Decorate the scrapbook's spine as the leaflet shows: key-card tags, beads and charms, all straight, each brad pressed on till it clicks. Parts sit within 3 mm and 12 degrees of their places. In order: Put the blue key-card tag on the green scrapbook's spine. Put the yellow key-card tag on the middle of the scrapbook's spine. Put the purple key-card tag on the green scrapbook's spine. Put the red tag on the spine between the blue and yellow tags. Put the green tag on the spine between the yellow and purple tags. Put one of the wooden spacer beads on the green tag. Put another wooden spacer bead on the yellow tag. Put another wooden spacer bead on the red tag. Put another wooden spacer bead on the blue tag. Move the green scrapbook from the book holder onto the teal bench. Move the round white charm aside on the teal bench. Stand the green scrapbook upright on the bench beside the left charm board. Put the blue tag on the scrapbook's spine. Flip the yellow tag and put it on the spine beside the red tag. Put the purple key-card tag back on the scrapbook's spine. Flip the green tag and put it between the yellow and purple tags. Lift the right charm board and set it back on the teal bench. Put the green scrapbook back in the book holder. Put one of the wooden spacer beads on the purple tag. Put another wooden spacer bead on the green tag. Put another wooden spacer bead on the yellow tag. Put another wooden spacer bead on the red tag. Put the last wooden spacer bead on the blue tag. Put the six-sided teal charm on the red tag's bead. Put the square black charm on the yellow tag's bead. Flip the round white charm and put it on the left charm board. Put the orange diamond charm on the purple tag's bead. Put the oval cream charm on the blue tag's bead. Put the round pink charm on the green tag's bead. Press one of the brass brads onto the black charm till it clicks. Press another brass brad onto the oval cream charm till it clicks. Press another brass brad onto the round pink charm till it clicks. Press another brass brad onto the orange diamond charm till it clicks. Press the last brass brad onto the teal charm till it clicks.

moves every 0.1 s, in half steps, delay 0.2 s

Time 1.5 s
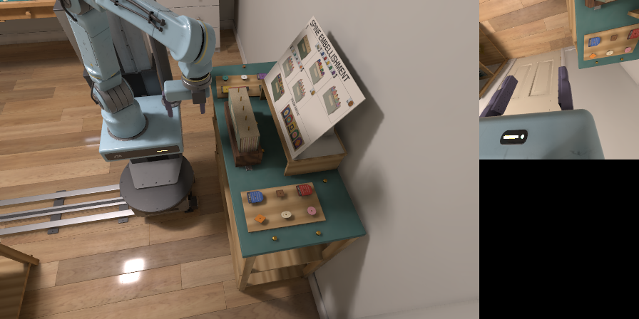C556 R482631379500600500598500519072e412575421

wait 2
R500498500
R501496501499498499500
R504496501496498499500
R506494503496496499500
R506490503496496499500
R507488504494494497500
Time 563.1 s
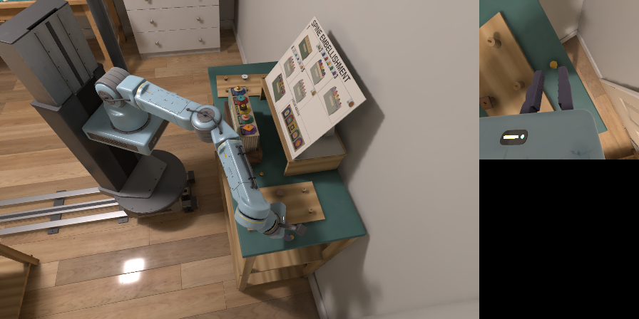C556 R551707319563577490485500401024e484666398

R523526499
R521532498
R514526499
R507518504
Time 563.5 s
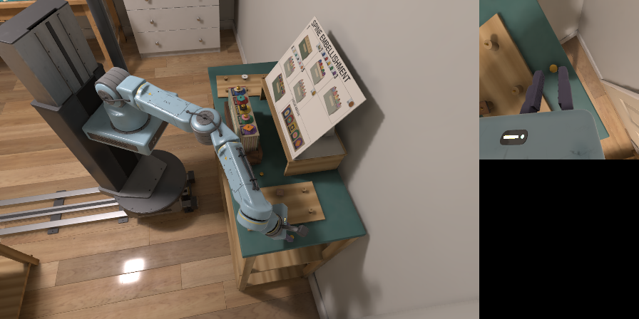C556 R554709318563577490485500401024e483668396

R505510507
hold
R499500501
R499500501500502500476
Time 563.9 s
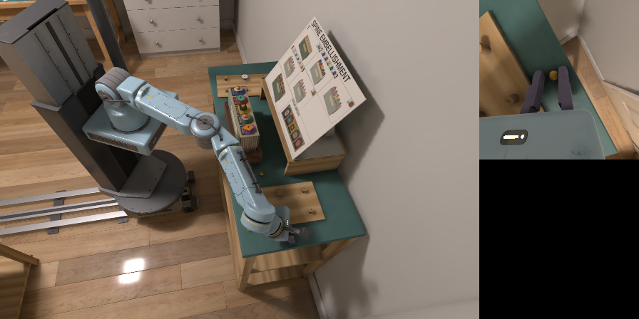C556 R556714319563577490485499401024e483671395

hold
hold
hold
hold
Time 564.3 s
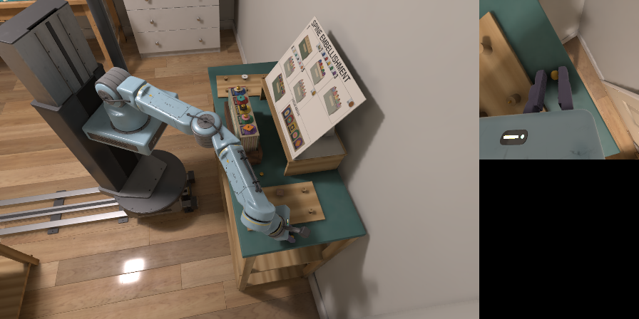C556 R556714319563577489484499401015e484671396

hold
R500498500
R499484501
R493466507
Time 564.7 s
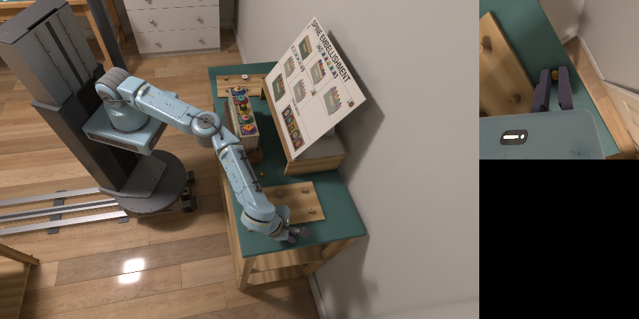C556 R556714319563577489484499401013e483671396

R482446519500498500500
R472434531
R461422540501498501500e520440564
R458418546e517438562
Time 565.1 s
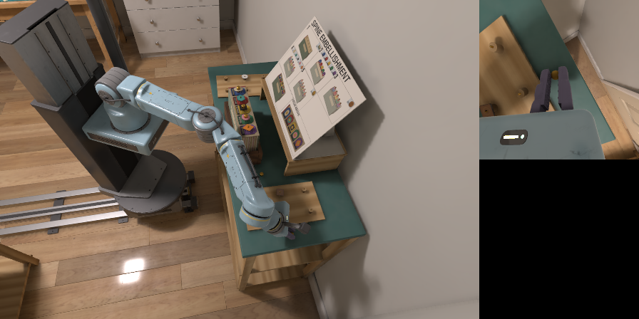C556 R554707321564576490485499401013e485666400

R457416547501498501500e510434560
R455416549500498500500
R454420553500498500500
R455426559501496501500
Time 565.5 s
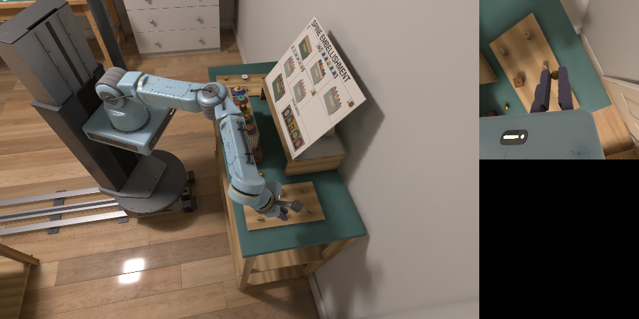C556 R545689331564577491486500401013e489652413

R455432567
R457440574499498501500
R458450584499498501500e493454585
R459462587501496501500e490462585
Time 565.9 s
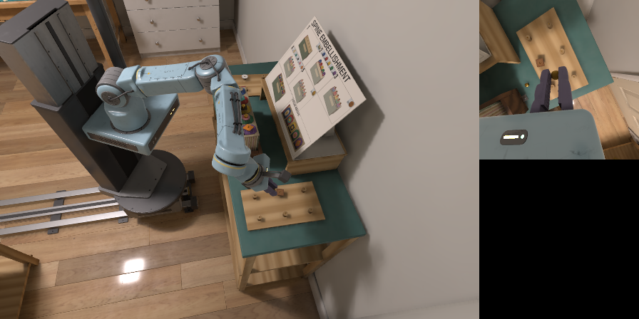C556 R535673344564576493488500401013e488637428

R463474591e488470590
R465482598500498500500
R466492602500498500500
R468500601500496500500
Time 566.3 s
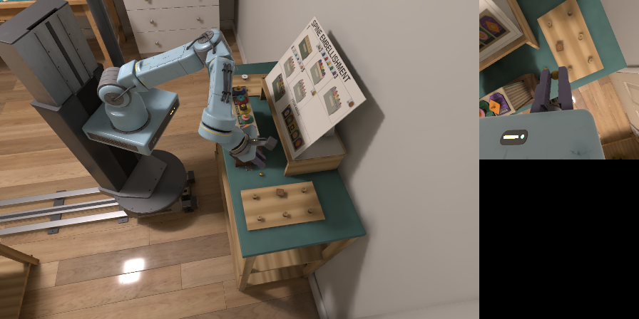C556 R526665362564577494490500400013e486628447

R470502598e479496594
R472502593e477504590
R475504580
R480506566
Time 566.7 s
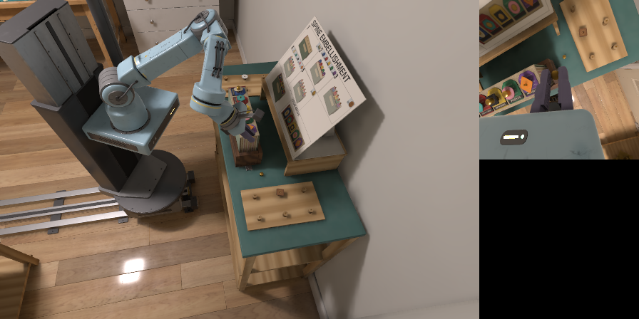C556 R519664384565576495493500400013e482625468

R488510543
R491512527501498501500
R495506512
hold
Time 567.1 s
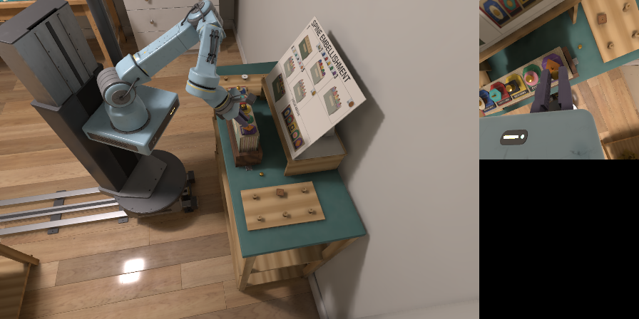C556 R515665399564576495493500400013e477626483

hold
hold
R514500499
R524502500
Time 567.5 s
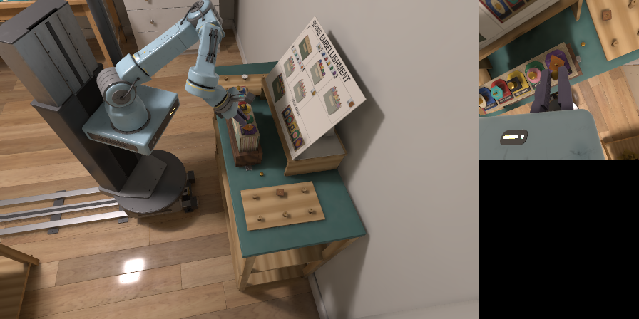C556 R514666400564577496493500400013e476626484

R521508500
R513512501
R506512500
R501510499
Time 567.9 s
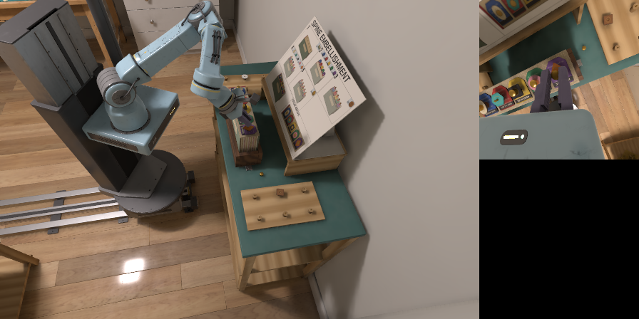C556 R518667400564577496493500400013e477627484

R499512499
R500514500
R500512500e507516504
R500510500e506514503
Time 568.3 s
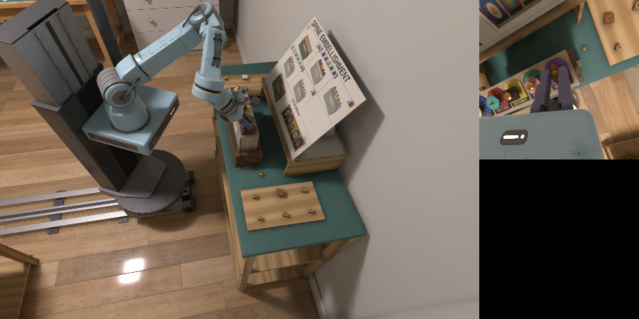C556 R518670400564577496493500400013e478629483

R500512500499500501500
R501516501
hold
hold
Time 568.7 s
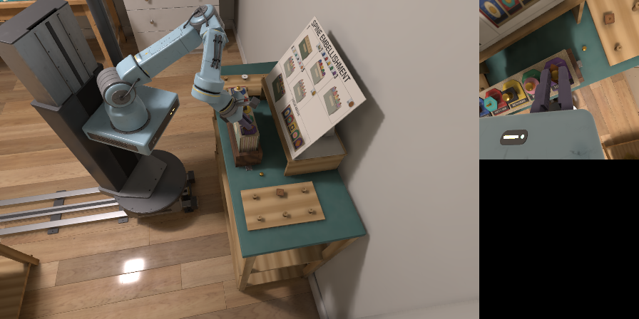C556 R518670400565576495493500400013e479630484

R501508501
R501504501
R501502501
hold
hold
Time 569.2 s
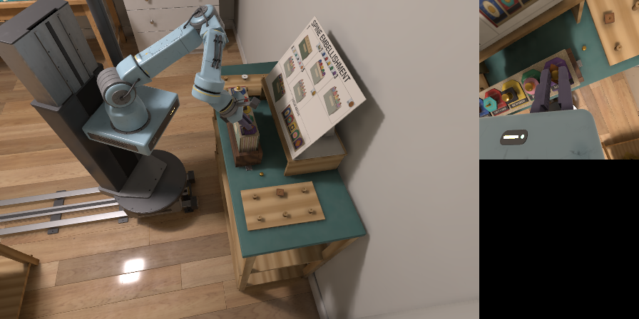C556 R518671400564576495493500400013e479630484

Re496488499
Re486468498
R500502500e477456495
Re473450491
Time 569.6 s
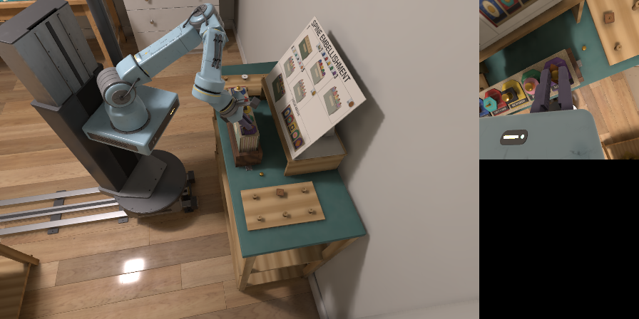C556 R518671400564577495493500400013e478629484

Re471448490
Re471450487
Re470450483
Re471452481
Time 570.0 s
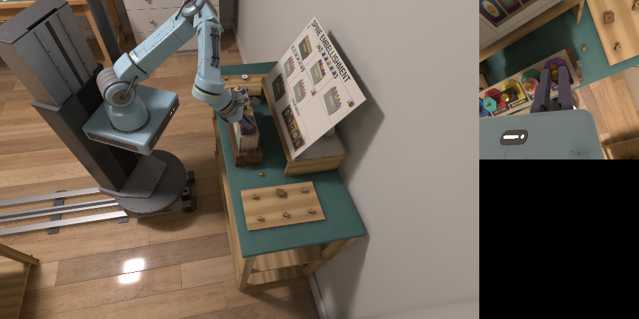C556 R518671400564577495493499400013e473619482

hold
hold
hold
hold
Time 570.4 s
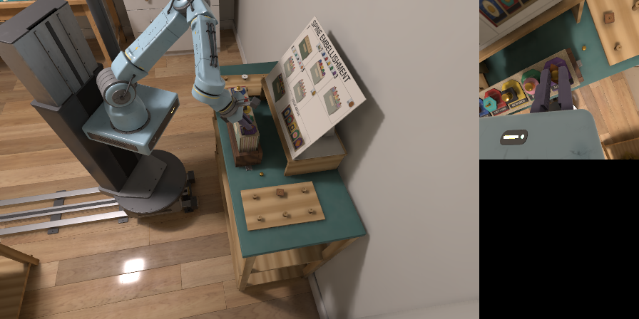C556 R518671400564577495493499400013e467610479

hold
hold
R500500500
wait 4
R500500500500500500510
R500500500500500500507
hold
hold
R500494500
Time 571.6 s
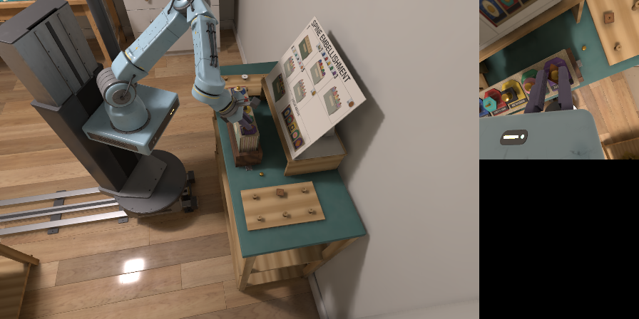C556 R518671400564577495493499400022e467610479

R500480497
R505466486500494500500
R516460471501486501500
R526468454501476501504
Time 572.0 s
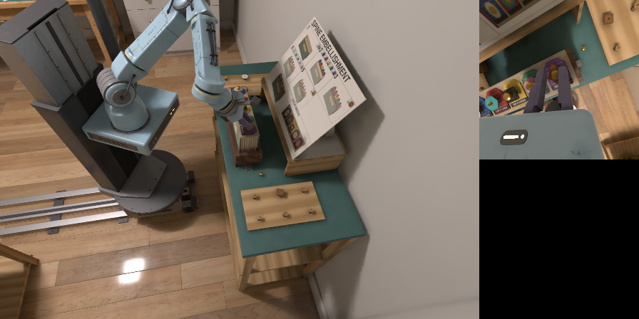C556 R518669400564577495494499400020e467609479

R536486443501468499500
R538510440501466499500
R532532453500466500500e536524411
R524546465500464500500e536534422
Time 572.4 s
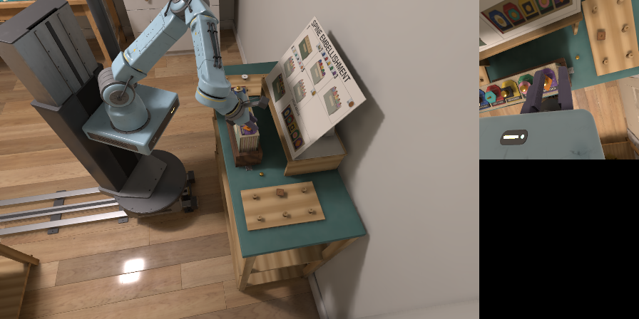C556 R524662391564577507510500401024e469606464

R516556474501464499500
R512560481501466499500
R509562487500466500500
R507566490500464500500
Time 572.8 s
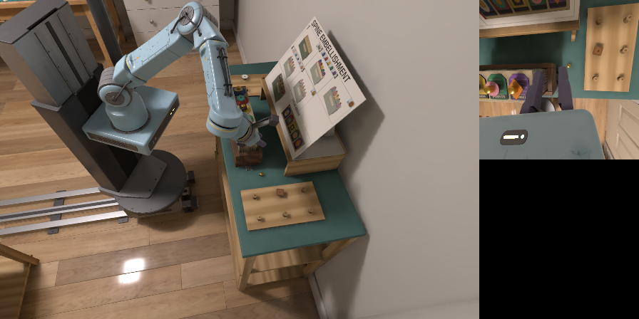C556 R529671382560577524536500407024e476612446

R505566491500464500500
R504572490500466500500
R504578490500468500500e526562454
R504578490500470500500e525564458
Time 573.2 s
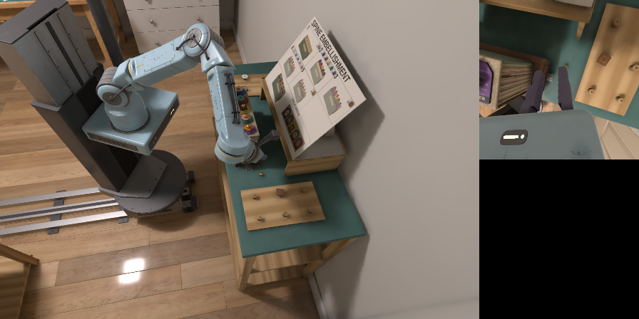C556 R531686380551577539560500420024e481621434

R505566491500476500500e518554465
R504552493500486500500
R503538494501494501500
R501522496
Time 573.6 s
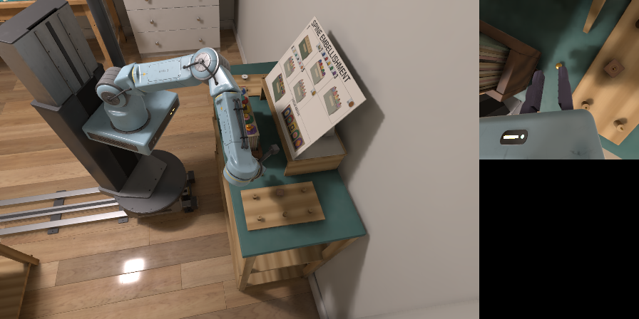C556 R532702378542577549576500435024e486633425

R501508499500500500500
hold
hold
R500500500
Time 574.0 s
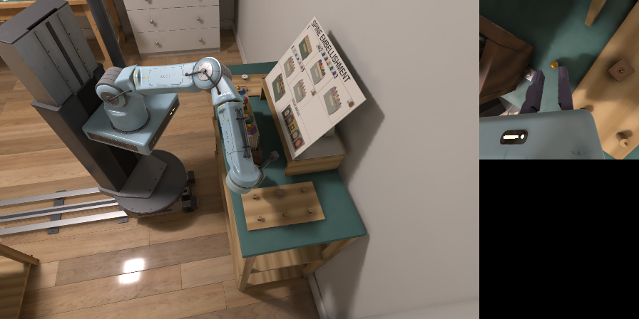C556 R533707377540576551578501437024e487638422

R502506504
R509518511499500499500
R515528516
R512530516
R505524510
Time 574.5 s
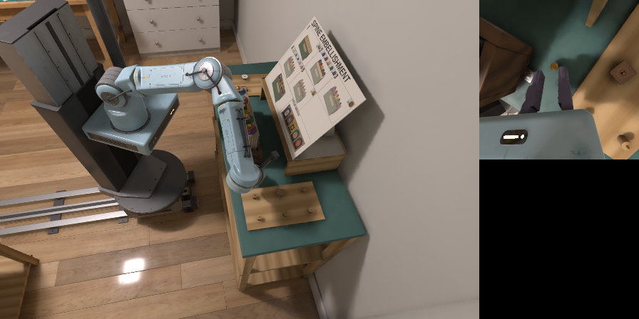C556 R533709378540577550578500437024e488638423

R497514506
R495506506
hold
hold
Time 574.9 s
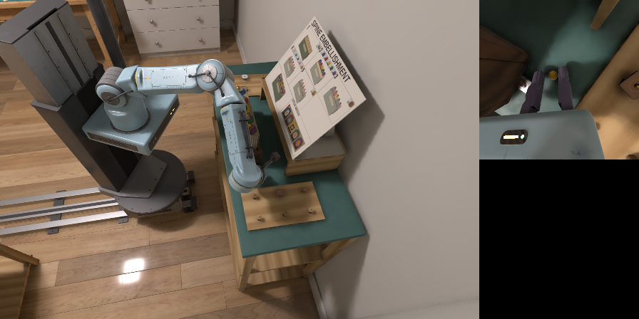C556 R535714380540577550578500437024e489641425

R500500500500500500476
hold
hold
hold
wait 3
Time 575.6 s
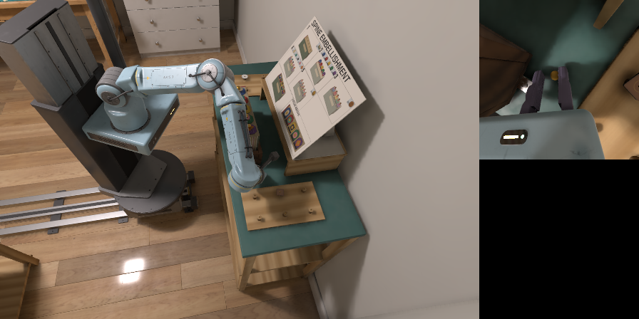C556 R534714381541577550578500437022e489641425

hold
R500498500
R499484499
R494468500
